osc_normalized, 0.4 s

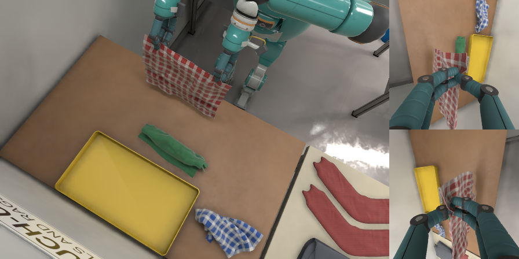R 606 -199 1069, 50 1 -87, -87 0 -50, 0, tips 0 -6 142, 12 3 144, -12 2 144. L 605 -1 1072, 51 1 -86, 86 0 51, 0, tips 0 9 144, 12 0 145, -12 0 145. Base. Camera 971 83 1669, -31 -10 -95, -50 87 7

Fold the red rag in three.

[0.001, -0.002, 0.003, 0.000, 0.000, 0.000, 1.00, 0.000, 0.000, 0.000, 0.000, 0.000, 0.000, 0.000, 0.000, 0.000, -0.001, -0.004, -0.001, 0.000, 0.000, 0.000, 1.00, 0.000, 0.000, 0.000, 0.000, 0.000, 0.000, 0.000, 0.000, 0.000, 0.000, 0.000, 0.000]
